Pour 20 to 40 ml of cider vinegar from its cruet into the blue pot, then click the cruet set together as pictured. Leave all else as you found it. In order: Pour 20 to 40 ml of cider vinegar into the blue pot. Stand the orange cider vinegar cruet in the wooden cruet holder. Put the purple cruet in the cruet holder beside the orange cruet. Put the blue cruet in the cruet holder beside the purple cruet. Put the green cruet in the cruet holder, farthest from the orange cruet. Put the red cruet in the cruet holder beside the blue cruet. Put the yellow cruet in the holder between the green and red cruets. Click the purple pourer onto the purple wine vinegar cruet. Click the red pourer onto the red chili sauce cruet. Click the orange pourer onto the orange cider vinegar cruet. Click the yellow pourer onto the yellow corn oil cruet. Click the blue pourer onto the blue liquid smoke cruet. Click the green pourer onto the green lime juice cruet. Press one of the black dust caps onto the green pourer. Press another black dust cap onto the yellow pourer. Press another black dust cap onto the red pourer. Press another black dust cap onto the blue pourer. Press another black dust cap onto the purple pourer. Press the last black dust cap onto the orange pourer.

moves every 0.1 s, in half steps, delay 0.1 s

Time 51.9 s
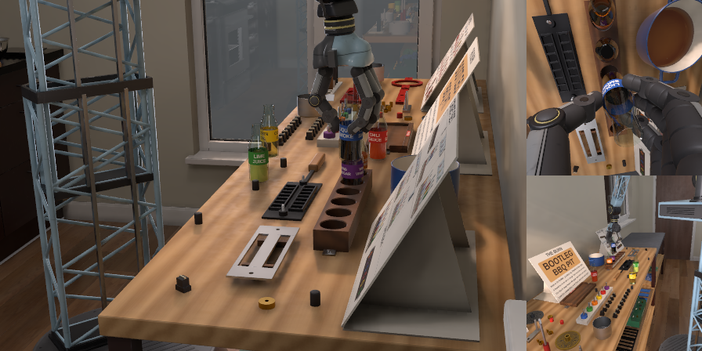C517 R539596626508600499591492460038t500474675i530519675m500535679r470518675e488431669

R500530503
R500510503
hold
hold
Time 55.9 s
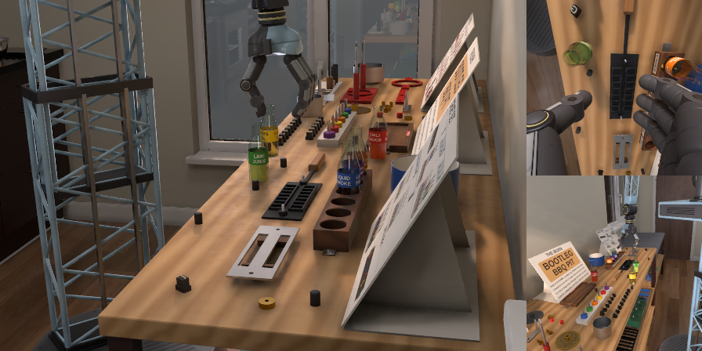C517 R501590667506600498596494474064t500456676i530542678m500543678r470542678e479407680

R448520559
R468522534
R486516514501500502500
R497508505
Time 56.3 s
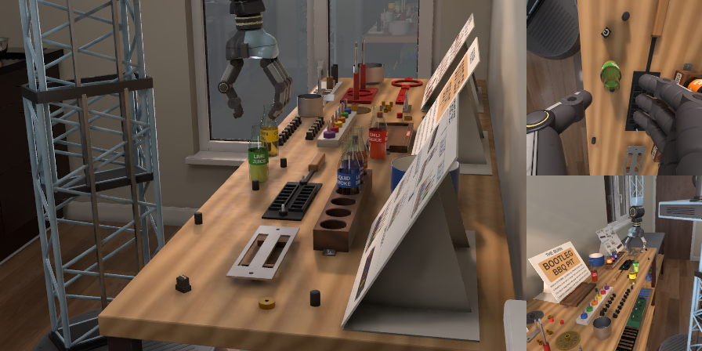C517 R492594678505600499597495476064t500456676i530542678m500543678r470542678e481410679

hold
hold
R503518500
R507540502
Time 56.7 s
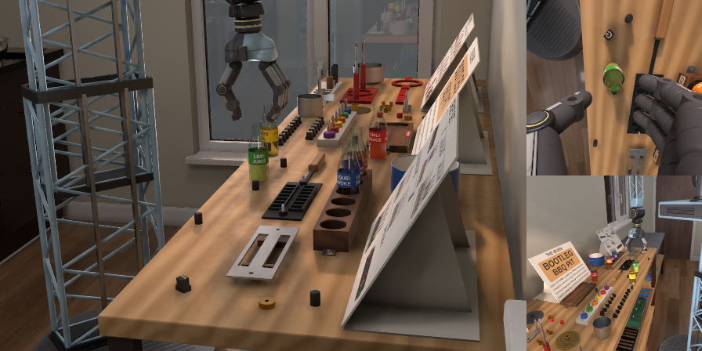C517 R492595678504600499597496476064t500456676i530542678m500543678r470542678e482411679

R505566503
R504578502
R500574500
R502560499t500502500i500498500m500498500r500499500
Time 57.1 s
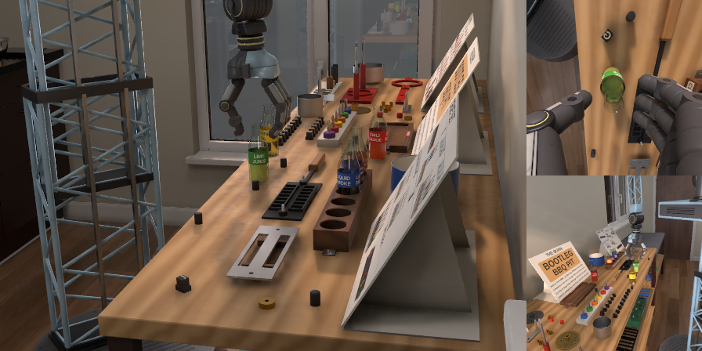C517 R493608679504600499597496476064t500456676i530543678m500543678r470542678e488425674

R500544500t500505500i500495500m500494500r500495500
R498532501t500509500i500491500m500491500r500492500
R498518501t500511500i500489500m500489500r500489500
Rt500512500i500488500m500489500r500488500
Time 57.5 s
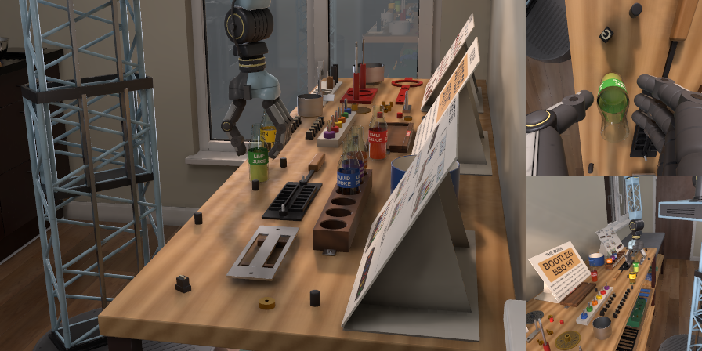C517 R493617679504600499597496476052t500461676i530537678m500537678r470537678e491432671

Rt500502500i500499500m500498500r500499500
Rt500507498i500498499m500497499r500499500
R499496498t500514495i500496498m500493497r500497498
R500480497t500520493i500491497m500489496r500491497
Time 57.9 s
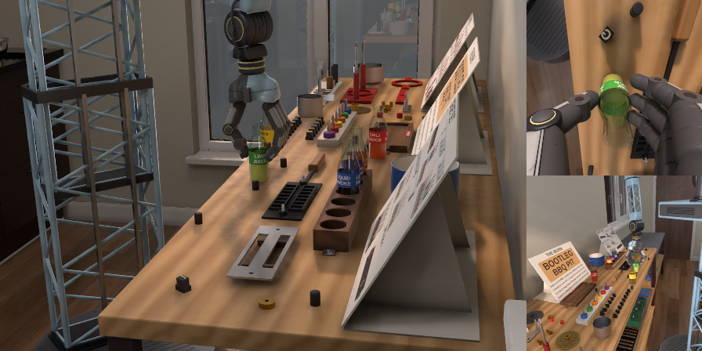C517 R493617679504600499597496476041t500467676i530531678m500532678r470531678e491432671

R502460493t500517494m500488496
R510444474t500516495i500493499m500482496r500493499
R516436448t500513496i500495500m500479495r500495500
R529444416m500478495
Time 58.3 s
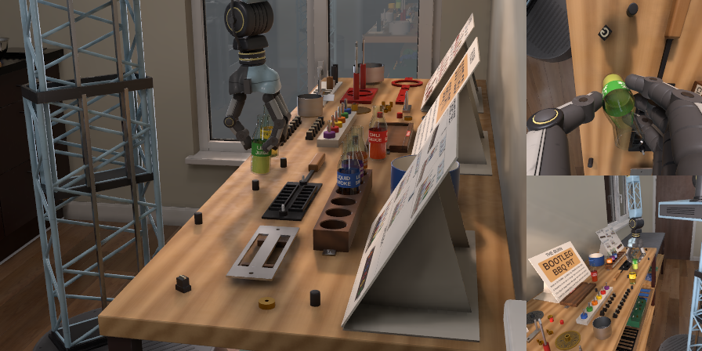C517 R494609675504600499597495476039t500474674i530521675m500536679r470522675e486423673

R537456397t500513497i500497500m500476495r500497500
R541472386500500497500
R540480382t500515496i500498500r500498500
R537488381500500497500
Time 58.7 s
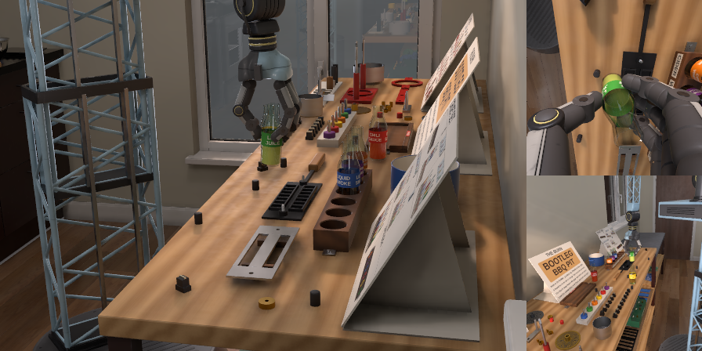C517 R502601655505600499597495476039t500473675i530518675m500535679r470519675e478419667

R540490382500500497500t500517495i500498500m500476494r500498500
R541492383499500496500
R542494382t500514496i500499500m500480495e482530463
R540494382499500496500t500511497i500502501m500481496r500499500e486536465
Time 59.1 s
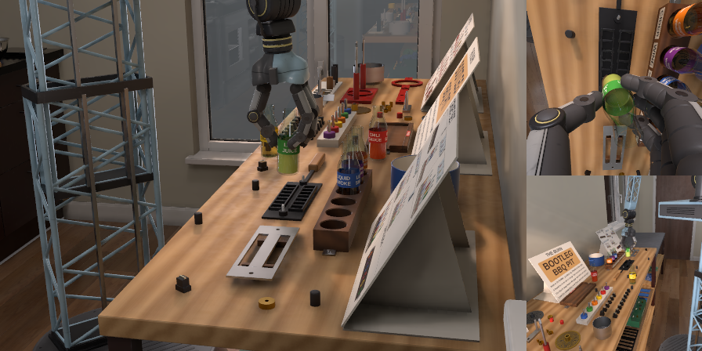C517 R510600631507600500597493477038t500474675i530517675m500536680r470519676e473424658

R541494383t500508498i500503501m500483496r500502501e485538463
R540494382499500496500t500506498i500505501m500484496r500504501e485544460
R540494382t500504499i500505501m500485497r500505501e488550461
R541496383t500502499i500504501m500486497
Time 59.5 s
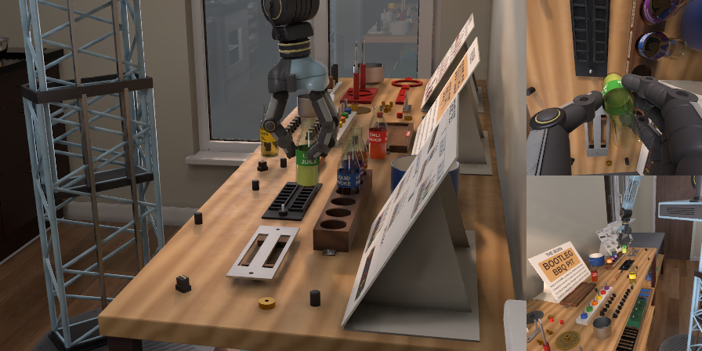C517 R518599606509600500597492477039t500472676i530520676m500535680r470521676e471433650

R541498386497502497500t500504499m500484496
R534500399t500509498i500499500m500482496r500499500
R528502417497500497500t500516495i500495499m500481495r500496499
R516512450t500519493i500494498m500480494r500494498
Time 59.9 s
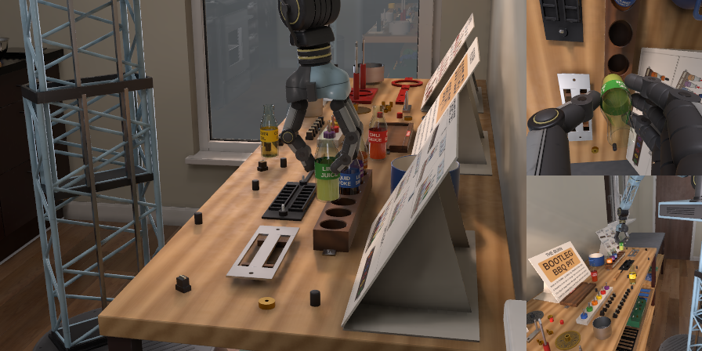C517 R526599585509600500597491476039t500470676i530522677m500532679r470523677e470445644

R509522480t500518494
R503518497499500498500t500514496i500499500m500483496r500499500
Rt500511497i500501501m500483496r500501501
R500498500t500510497i500502501m500483496r500502501
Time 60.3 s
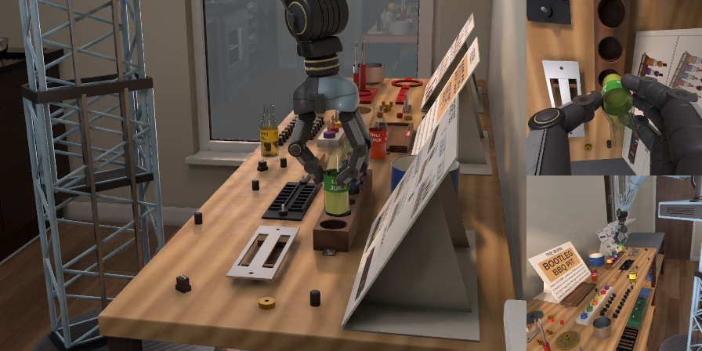C517 R528602580510599500597490476039t500472675i530517676m500534680r470519676e470450642

Rt500508498i500502501m500484496r500502501
R498502501t500506499i500503501m500485497r500503501
R493510504499500498500t500505499i500503501m500486497r500503501
R487520506497500497500t500505499r500503501
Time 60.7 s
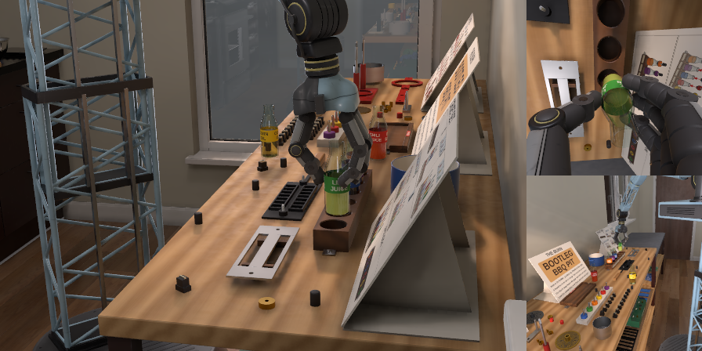C517 R528603580511599499597490476039t500471676i530520677m500534680r470521677e469450642

R488528505t500505499i500503500m500488497
R494534502t500504499r500502500
R498538501i500502500m500489497r500502500
R500538500t500504499m500492498r500501500
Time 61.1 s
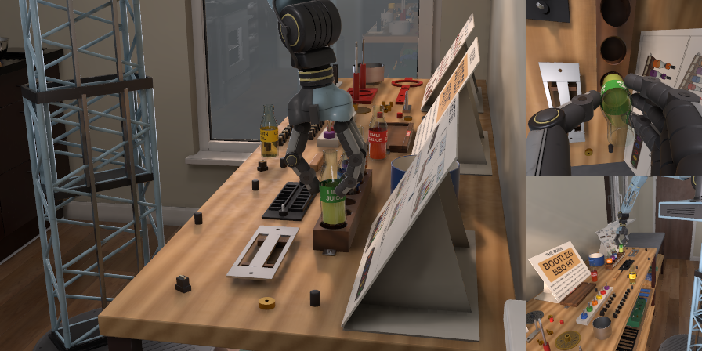C517 R526609581512599498596488476040t500470677i530523677m500533679r470523677e469454641

R500532500t500502500i500499500m500498500r500499500
R500526500t500501500m500501500r500499500
R500514500t500500499i500501500m500501500r500500501
Rt500500499i500501500m500501500r500501500
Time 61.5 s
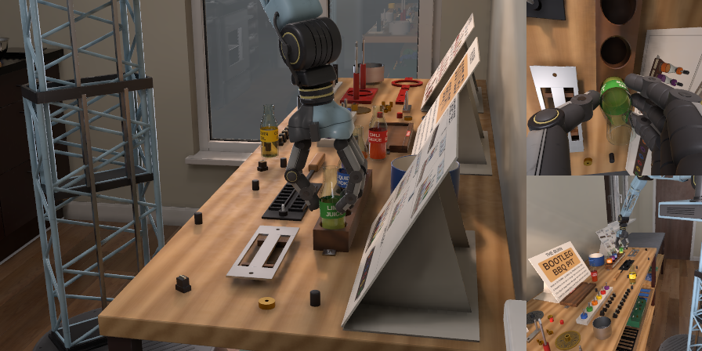C517 R526615580512599498596488476042t500469677i530522677m500534680r470523677e470459640

Rt500499500
hold
hold
Rm500499500
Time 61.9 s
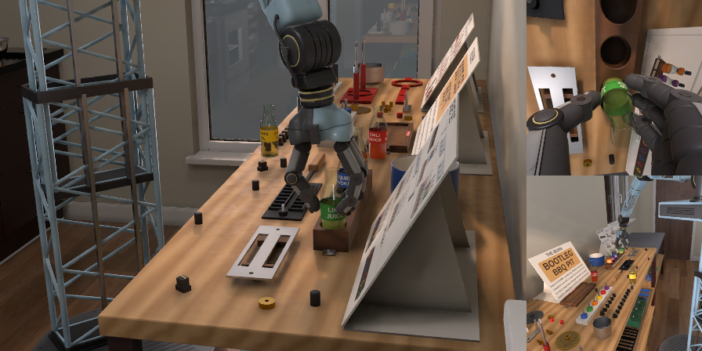C517 R526616581512599498596488476044t500468677i530523677m500535680r470524677e470459640

Ri500501500r500501500
Rt500496500i500505500m500503499r500505500
R500498500t500493499i500511500m500506498r500510500
Rt500491499i500514500m500508498r500513500
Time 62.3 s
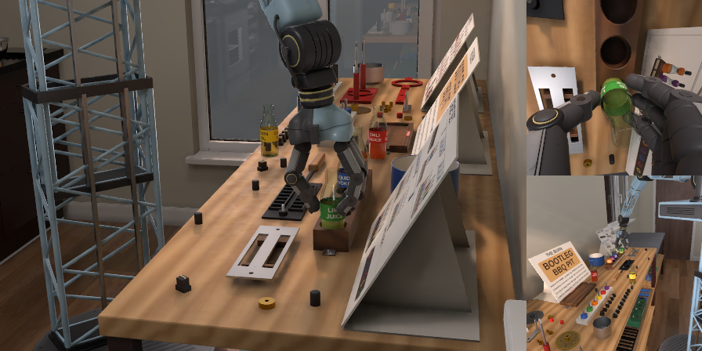C517 R526616581512599498596488476046t500467677i530526677m500536679r470527677e470459640

Rt500491499i500513501m500508499r500513501
Ri500509501m500504500
Rt500496500m500501500
R498498501m500498500r500502500
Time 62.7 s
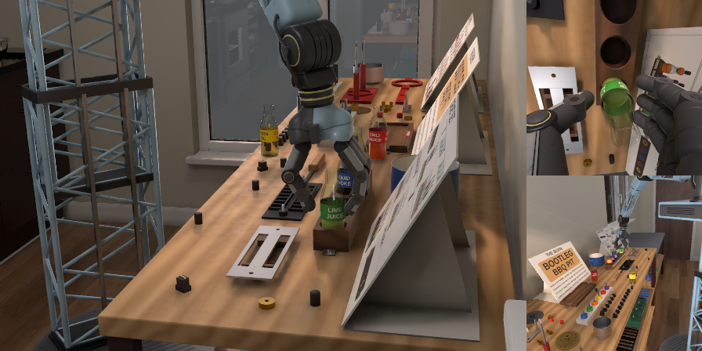C517 R526615581512599498596488476063t500457676i530540678m500544678r470540678e470459640

R498486501
R500468500t500499500i500501500r500501500
R501448502t500499500r500501500
R502436509i500501500
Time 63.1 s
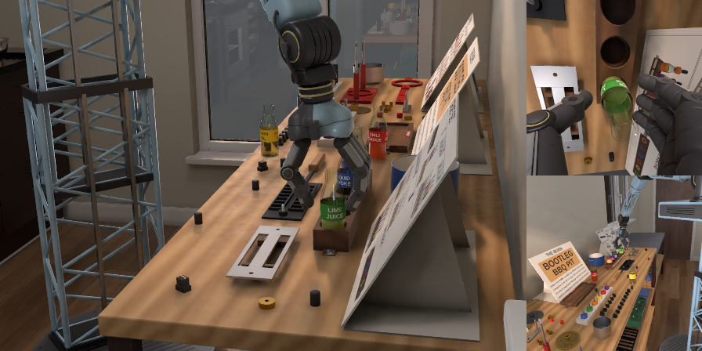C517 R526611581512599498596488476063t500456676i530541678m500542678r470542678e469454641

R511436535t500499500i500501500
R521444569501502502500
R530456599
R537466617500504503500
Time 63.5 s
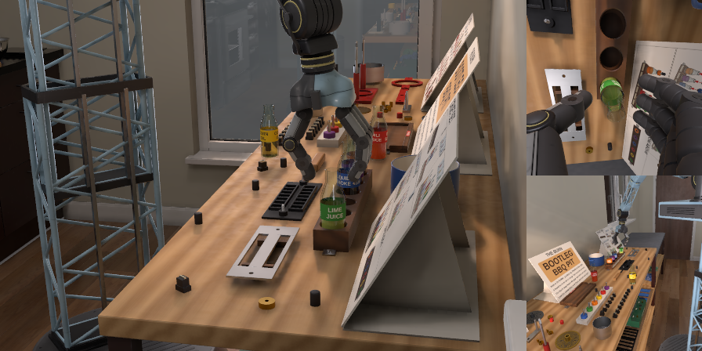C517 R529599590512599498596488476063t500456676i530542678m500542678r470542678e472440648

R538476624500504503500
R538482624501504502500
R538488624503504503500
R536490626503506503500e556468583
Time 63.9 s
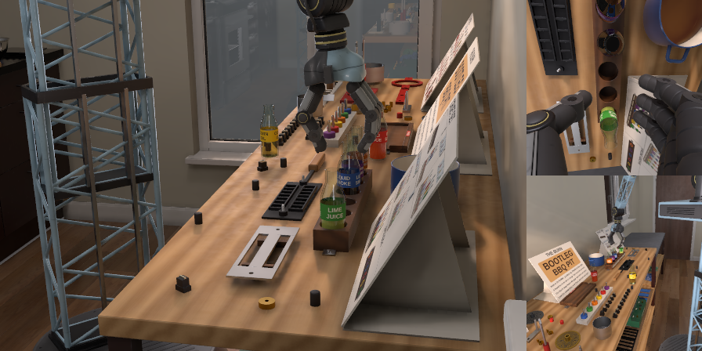C517 R536595615511599498596489473063t500456676i530542678m500542678r470542678e481429662

R539490629501506504500e557470591
R540490630e553474589
R541490627500504503500
R536492626503506503500
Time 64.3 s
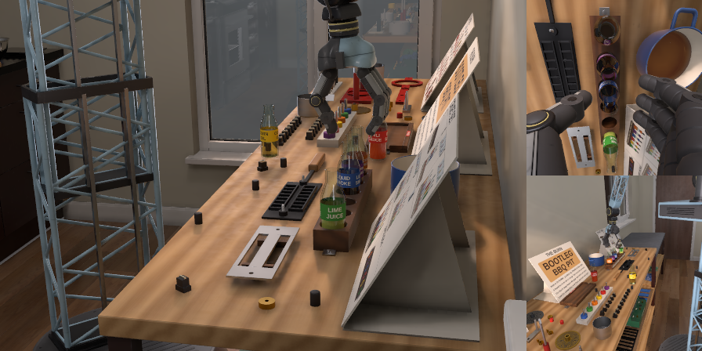C517 R544593641509600498595491470063t500456676i530542678m500542678r470542678e492423681

R538490624503506503500
R539490626503506503500
R538490627500504503500
R538490627500504503500
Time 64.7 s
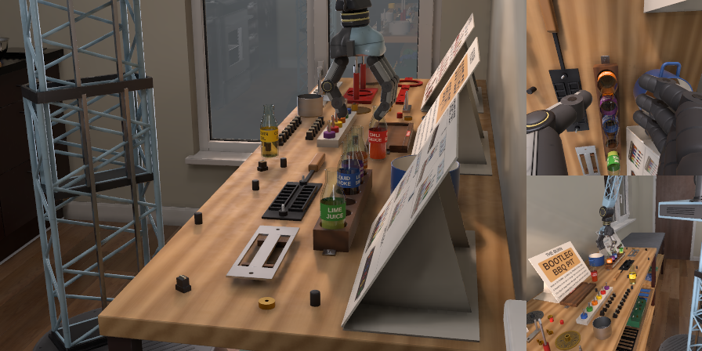C517 R551591666507600498593493465063t500456676i530542678m500542678r470542678e499420699

R538490627500504503500
R538492627503504503500
R538496624501504502500
R538498624501504502500
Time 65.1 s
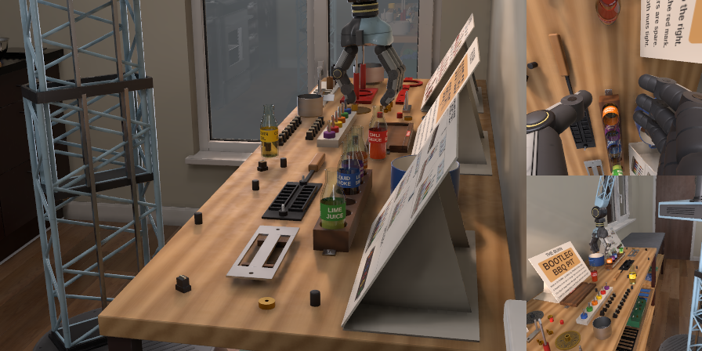C517 R559589692505600498593495462063t500456676i530542678m500542678r470542678e505419719

R534506620501504502500
R531512609
R523524577500502500500
R514530543
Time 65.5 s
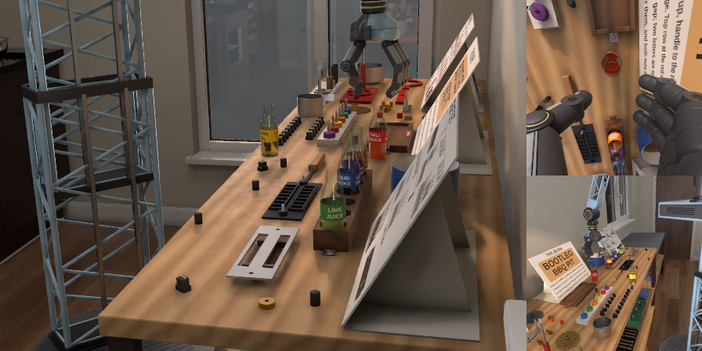C517 R566591715504600498592496460063t500456676i530542678m500542678r470542678e508422736

R504528515
hold
hold
hold
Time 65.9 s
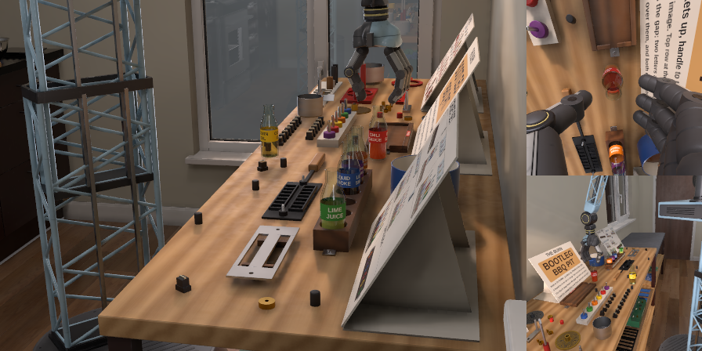C517 R567595719504600498591496460063t500456676i530542678m500542678r470542678e510425737

R499518498
R499540496
R498566494
R501578494500500500500
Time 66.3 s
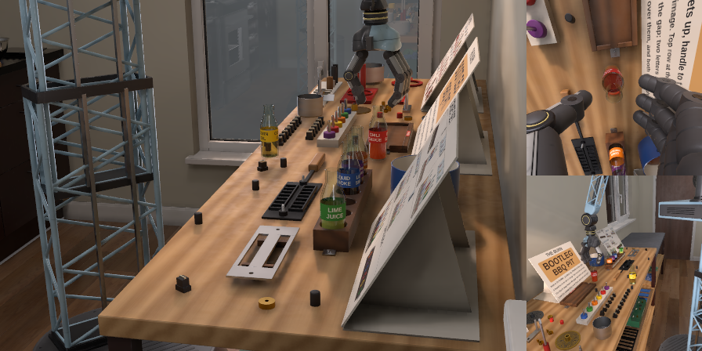C517 R567600718504600498591496460063t500456676i530542678m500542678r470542678e512430736

R499576498
R500560500t500502500i500498500m500498500r500498500
R498542501t500505500i500495500m500495500r500495500
R499530498t500509500i500491500m500491500r500491500
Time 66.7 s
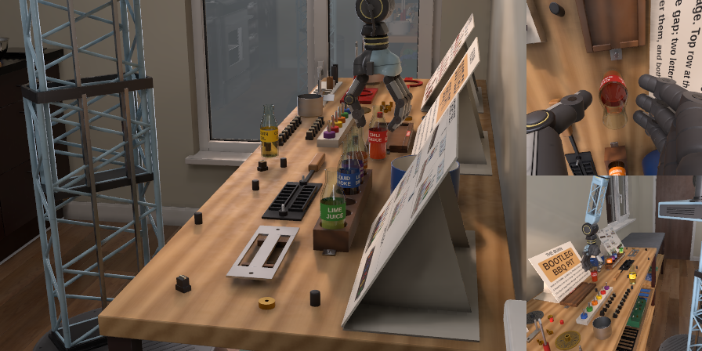C517 R567614718503600498592496460062t500456676i530541678m500542678r470541678e517441734

R499518498t500511500i500489500m500489500r500489500
Rt500512500i500488500m500488500r500488500
R498500501t500503500i500498500m500498500r500498500
Rt500508498i500496499m500496499r500497499
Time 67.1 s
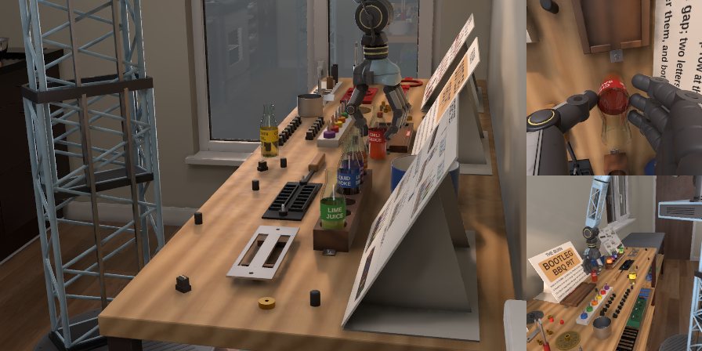C517 R567618718504600498592496460041t500466676i530529678m500531679r470529678e517443734

R500496500t500515495i500494498m500492497r500494498
R499484496t500520493i500491497m500488496r500491497
R494468489t500517494e490472500
R480452467t500517495i500493499m500481496r500493499e483456483
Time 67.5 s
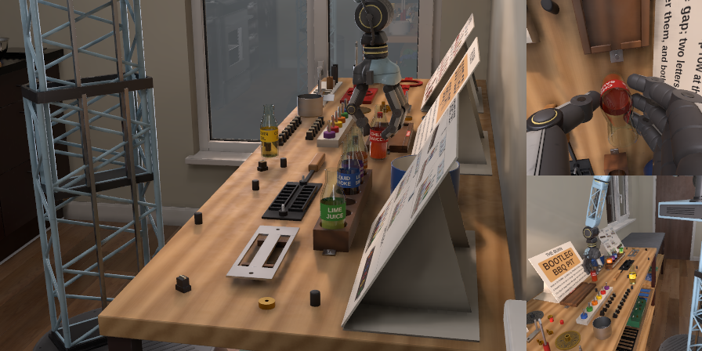C517 R567616718504600498592496460039t500472674i530523676m500535678r470523676e516441733

R467442444t500514496i500495499m500478495e475444461
R455436420t500514496e467434439
R447432411t500514496i500497500m500475494r500497500e460432429
R446428407502500499500t500516495i500497499m500475493e454430426
